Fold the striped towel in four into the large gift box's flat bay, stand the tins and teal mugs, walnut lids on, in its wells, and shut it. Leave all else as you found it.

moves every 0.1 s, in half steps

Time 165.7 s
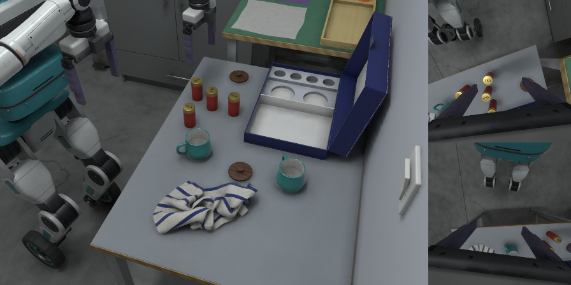C547 R418677467500600500550500586128e376627408 L486699541500600500550500587128e437615595

hold
R498498488500514497500e487486490
R496494473501536494500e467470475
R492490452502562490500e452472459
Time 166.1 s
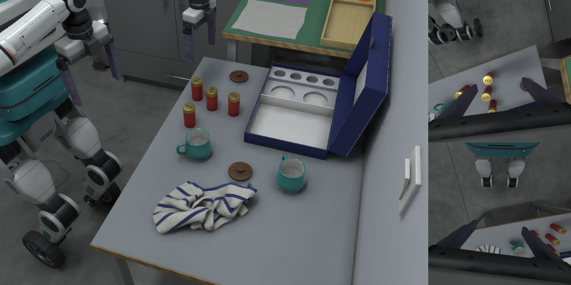C547 R417676463503600500565498576128e372624405 L486699541500600500550500587128e437615596

R488488435504584489500e441482450
R488486422504598486500e433484449
R488484419504602486500e431484453
R487484418506604485500e430486459
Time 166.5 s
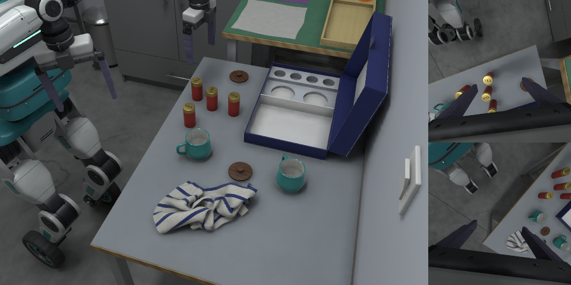C547 R415673447513599497598487512128e358620395 L486699541500600500550500587128e437615596

R486486419507604484500
R486490419510604484500
R487492418513604484500
R487498418516602482500
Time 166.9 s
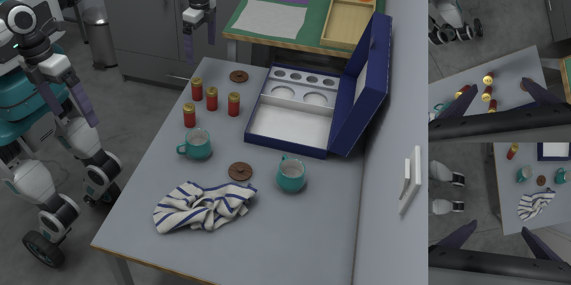C547 R412671429522597492575478438128e343620387 L486699541500600500550500587128e437615596

R488500419518600478500e426510472
R487504420520600476500
R487506420521600475500
R487506418523598474500
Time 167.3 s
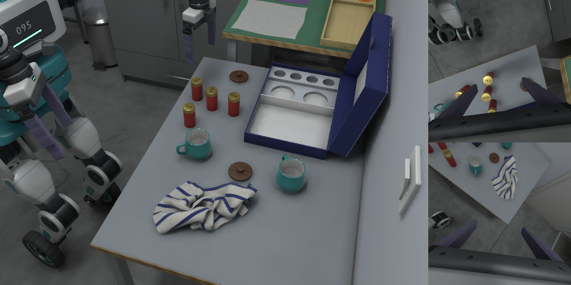C547 R409672411532594487507484402128e327624381 L486699541500600500550500587128e437615596

R486504419523596474500
R486504432519582479500
R492504449513562484500
R496504470508538491500
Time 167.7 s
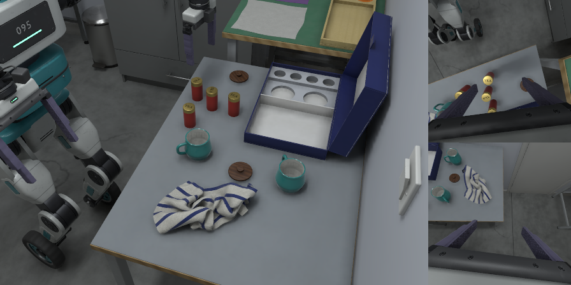C547 R407673397537591480453499412128e317629379 L486699541500600500550500587128e437615596

hold
hold
hold
hold
hold
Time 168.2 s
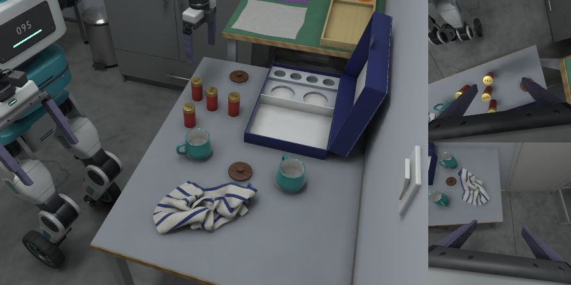C547 R407673397536591479450500413128e316629379 L486699541500600500550500587128e437615596

hold
L500498497499498498500
L502492493497498497500
L504488486496496495500
L505484481497494493500
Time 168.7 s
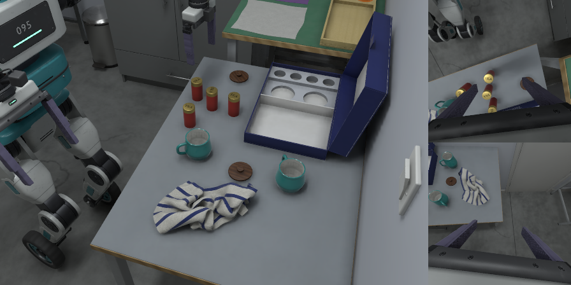C547 R407673397536591479450500413128e316629379 L486697540502600498549500587128e436614596

L504478476495492491500
L506472472492492491500
L506468467491490489500
L507464461489488486500
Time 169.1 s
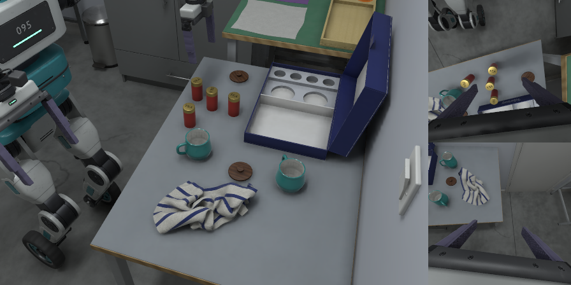C547 R407673397536591479450500413128e316629379 L488692534510599494543501590128e435611595

L505456455487486484500
L502450452485486484500e488490504
L500444449482486484500e488490507
L497438446479484484500e485486507
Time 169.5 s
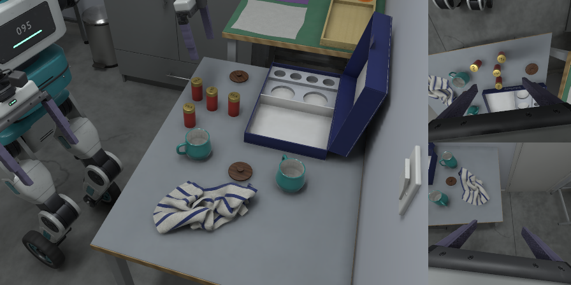C547 R407673397536591479450500413128e316629379 L488681523523596485533507594128e432609596

L493432441476482483500
L485426437473484483500
L481420435472484484500
L473416435467484485500
